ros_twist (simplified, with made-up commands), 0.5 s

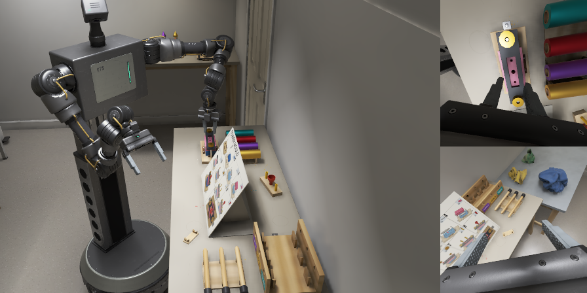R 556 -200 1197, 73 -6 -68, -8 -100 0, 106. L 337 387 1003, 0 0 -100, 93 37 0, 40. Base. Camera 1453 -922 1968, -53 66 -53, 78 63 0

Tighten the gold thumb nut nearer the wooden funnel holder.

right_twist: {linear: {x: 0.000, y: 0.000, z: 0.000}, angular: {x: 0.00, y: 0.00, z: 0.00}}
right_gripper: {position: 0.106}
left_twist: {linear: {x: 0.083, y: -0.088, z: -0.038}, angular: {x: 0.01, y: 0.00, z: 0.37}}
left_gripper: {position: 0.040}
cmd_vel: {linear: {x: 0.000, y: 0.000}, angular: {z: 0.000}}
